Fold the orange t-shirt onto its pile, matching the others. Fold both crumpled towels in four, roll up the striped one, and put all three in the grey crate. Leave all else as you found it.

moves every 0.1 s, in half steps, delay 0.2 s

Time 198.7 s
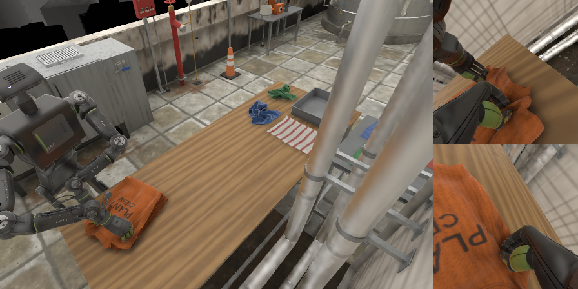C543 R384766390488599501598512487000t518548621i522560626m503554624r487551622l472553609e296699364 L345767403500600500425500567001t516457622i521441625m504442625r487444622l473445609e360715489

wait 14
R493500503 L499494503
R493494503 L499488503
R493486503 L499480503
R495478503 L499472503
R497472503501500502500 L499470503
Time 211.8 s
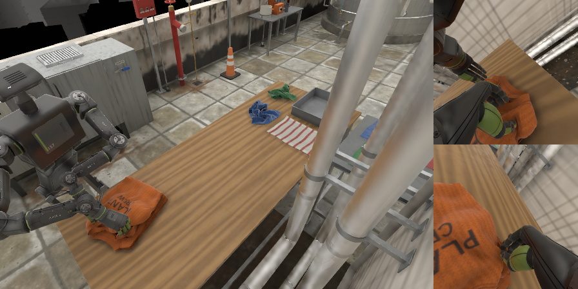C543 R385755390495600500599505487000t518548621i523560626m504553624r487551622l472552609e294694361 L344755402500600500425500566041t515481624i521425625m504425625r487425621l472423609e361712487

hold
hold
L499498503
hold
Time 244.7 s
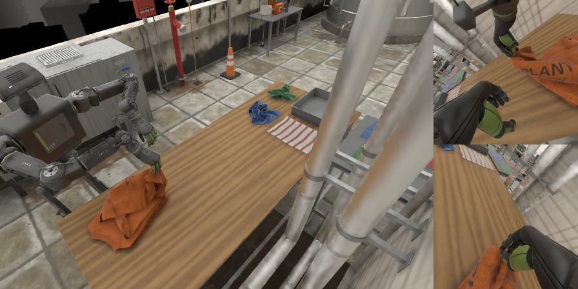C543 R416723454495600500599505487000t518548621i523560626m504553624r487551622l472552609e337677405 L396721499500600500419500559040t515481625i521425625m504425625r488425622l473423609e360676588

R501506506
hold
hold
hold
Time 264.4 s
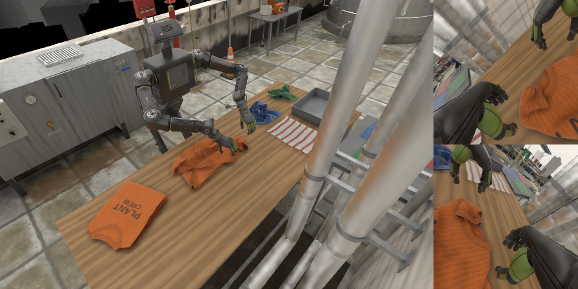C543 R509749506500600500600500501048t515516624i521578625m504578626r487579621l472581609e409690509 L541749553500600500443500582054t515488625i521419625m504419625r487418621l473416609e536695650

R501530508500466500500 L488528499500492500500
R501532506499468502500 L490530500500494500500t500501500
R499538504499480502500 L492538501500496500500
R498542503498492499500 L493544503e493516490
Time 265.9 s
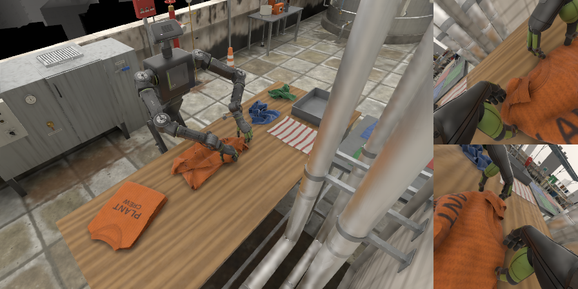C543 R510767509500600500593500536050t515515624i521579625m504579626r487579621l472582609e418702517 L536767553500600500437500577059t515490625i521416625m504416625r487416621l472413609e532704647

hold
hold
R499500502 L497502500
R499504502 L497506500
R499510502 L497510500
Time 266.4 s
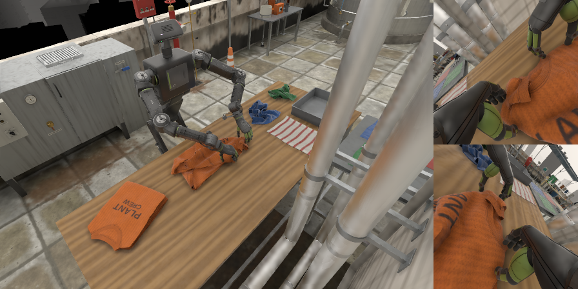C543 R510767509500600500593500536050t515515624i521579625m504579626r487579621l472582609e418702517 L536767553500600500437500577059t515490625i521416625m504416625r487416621l472413609e532704647

R497512500 L499514502
R496514502 L499516502
R496514502 L499514502
R496512502e508500506 L497512500
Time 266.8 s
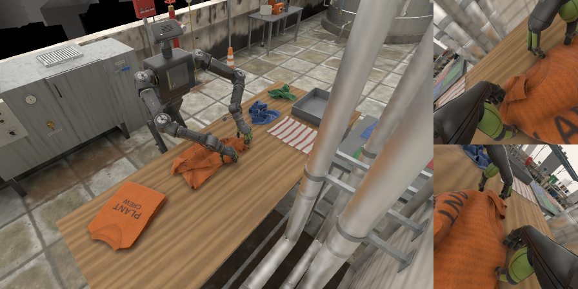C543 R510770509500600500593500536050t515515624i521579625m504579626r487579621l472582609e419703519 L536771553500600500437500577059t515490625i521416625m504416625r487416621l472413609e531705646

R499508502 L497508500i500499500
R497506500t501499501
L499502502
hold
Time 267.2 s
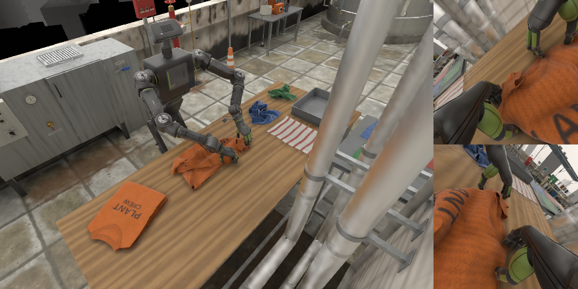C543 R510772509500600500593500536050t515514624i521579625m504579626r487579621l472582609e420703519 L536772553500600500437500577059t515490625i521416625m504416625r487416621l472413609e531706646

hold
Rt501500500
hold
R496506502t500504500i500498500m500498500r500494500l500494500 Lt500496500i500502500m500501500r500506500l500506500
Rt501511498i500495499m500497499 Lt501488499i500506500m500503499
Rt501517497i500491499m500495499l500495500 L497502500t501481498i500510500m500505499r500505500l500505500
Rm500496499r500497500l500497500 Li500510499m500506499r500504500l500504500
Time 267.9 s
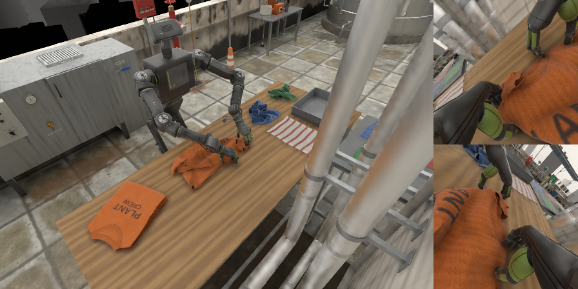C543 R510772509500600500593500536048t515515625i521578625m504578626r487576622l472578609e420703519 L536772553500600499437500577056t515488625i521417625m504417625r487419621l473417609e531706646

Rt501512498i500494499m500495499r500497500l500497500 Lt500492499i500509499m500506500r500506500l500506500
Rt500504500i500497500m500497500r500496500l500496500 Lt500499500m500505500r500507500l500507500
L497500500t500502500i500503500r500504500l500504500
Rt500496502i500501501m500501501r500501500l500501500 Lt500506501i500499501m500500501r500499500l500498500
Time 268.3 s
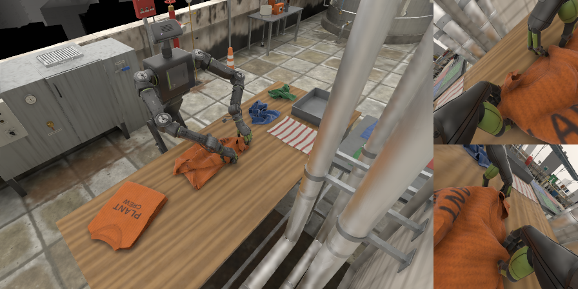C543 R510772509500600500593500536027t516529622i521570624m504572624r487572621l472574609e420703519 L536773552500600499437500577032t516472623i521426624m504424624r487426622l473424609e531706646

Rt499492502i500504501m500502501r500504500l500504500 L497500500t499510501i500496501m500497501r500494500l500494500
Rt499491502i500505501r500505500l500505500 Lt499509501i500495501m500496501r500494500l500494500
Rt500490501r500503500 Li500495500r500496500l500496500
Rt500490501i500503500m500501500 L497502500i501495500
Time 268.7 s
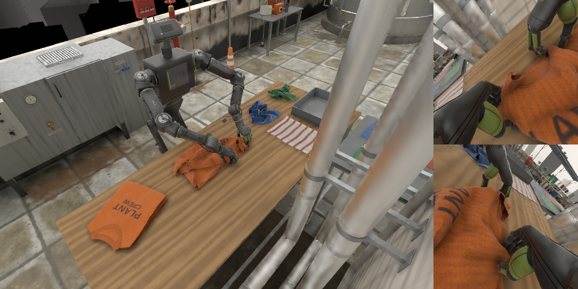C543 R510772509500600500593500536029t515528623i521571625m504573625r487572621l472574609e420703519 L536772552500600500437500577038t515478624i521427625m504425625r487426622l473423609e531706646

Rt500491501 Li501495500
Rt500492501
Rt500497501r500496500l500496500 Lt500499500i500498501m500501500r500504500l500504500
Rt500505500i500497500m500498500r500494500l500494500 Lt501493499i500502500m500502499r500506500l500506500
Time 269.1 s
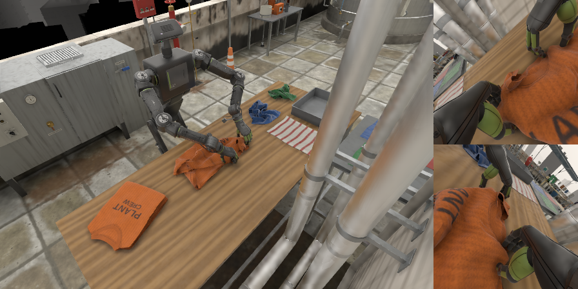C543 R510772509500600500593500536039t515521624i521574625m504574625r487575622l472577609e420703519 L536773552500600499437500577047t515484624i521422625m504422626r487422622l473420609e530706646

Rt501513498i500493499m500496499 Lt501488499i500505500m500504499
R493506503t501518496i500491498m500495499 L497502500t501486498i500507499m500504499l500503500
Rt501516496i500492498m500495499r500498500l500498500 Lt501487497i500509499m500504499r500502500l500502500
Rt501508498i500495499r500497500l500497500 Lt500492498m500504499r500503500l500503500
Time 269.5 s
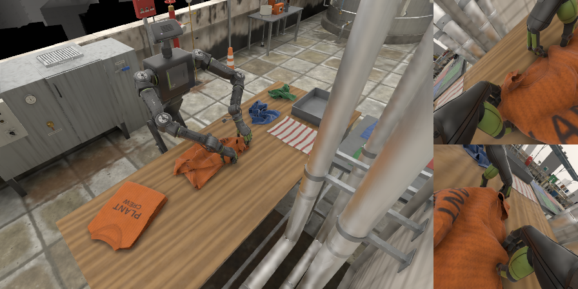C543 R510772509500600500593500536029t515527623i521570625m504571625r487569621l472571609e420703519 L536773552500600499437500577036t516475623i521424625m504425625r487427622l473425609e530707646

Rt500500501i500499501r500496500l500496500 L494500501t500498500m500503500r500504500l500504500
Rt500496502i500501501 Lt499503502i500502501r500504500l500504500
Rt500496502m500500501 Lr500502500l500502500
Rt500494502i500502501m500501501r500502500l501502500 Lt500505501i500500501m500500501r500499500l500499500
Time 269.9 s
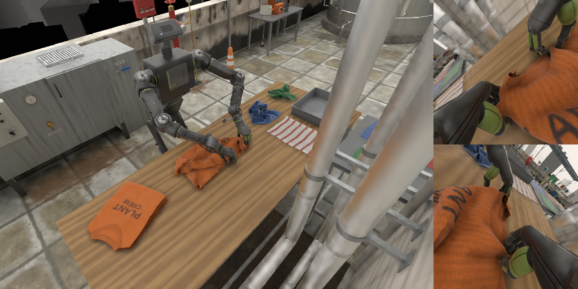C543 R510772509500600500593500536015t515536621i521565624m504567624r487566621l472568609e419703519 L536773552500600500437500577023t516467622i521430624m504429624r487430622l473428609e530707645

Rt500492502m500500501r500503500 L497502500t500505501r500497500l500498500
Rt500492502i500502501l500503500 L496502499t500505501l500497500
Rt500497501i500501500r500496500l500496500 L496502499t500499500i500502500r500504500l500504500
R494504501t501503500i500498500m500499500 L496502499t500492498i500504499m500501499
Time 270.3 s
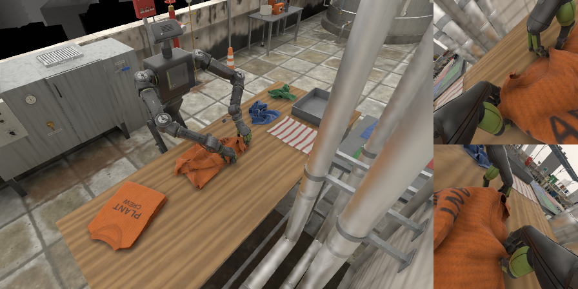C543 R510772509500600500593500536019t515533623i521566625m504568625r487567621l473569609e420703519 L536772552500600499437500577029t515474624i521430625m504429625r487430622l473429609e530707645

Rt501508498i500495499m500497499 Lt501487497i500507498m500503499
Rt501508498
Rt501508498i500495499m500497499r500499500l500499500 Lt501491498i500506499m500502500
Rt501508498i500495499m500498499 L497500500t501485495i500510498m500504499r500501500l500501500
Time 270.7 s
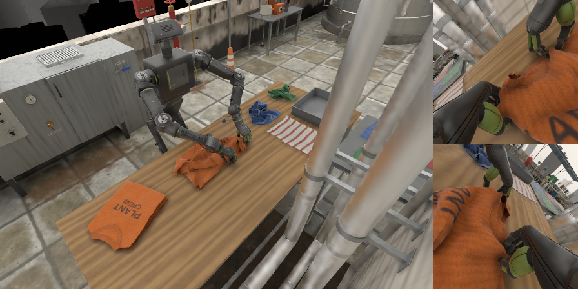C543 R510772509500600500593500536014t516536622i521564625m504566625r487563621l473565609e419703519 L535773551500600500437500577019t516466622i521434624m504431624r487435622l473433609e530707645

Rt501509497i500494498m500497499r500499500l500499500 L496500499t502483493i500511497m500505498r500502500
Rt501512496i499493498m500496499r500498500l500498500 Lt502483493i499512496m500506498r500503500l500502500
Rt501509497 Lt501489496i499510497m500504500l500503500
R495500504t501510496i499493498m500497500r500498500 L496500502t502488495i499511497r500502500
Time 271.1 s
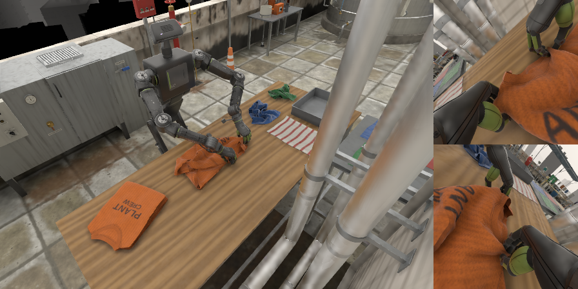C543 R510772509500600500593500536003t516543620i521560624m504562623r487562621l473564609e419703519 L535773551500600500437500577005t516456619i521437624m504436623r487436622l473434609e530707645

Rt502511495i500491497m500496499r500498500l500498500 Lt502486494i500513496m501504499r500502500l500502500
Rt502510496m500497499 L497500500t502488495i500513497m501504499r500502500l500502500
Rt502513495i500490497m500496499 Lt502486494i500514496r500502500
Rt503517492i499488496m501495498r500499500l500499500 L496500499t502484493i499515496m500505499l500502500
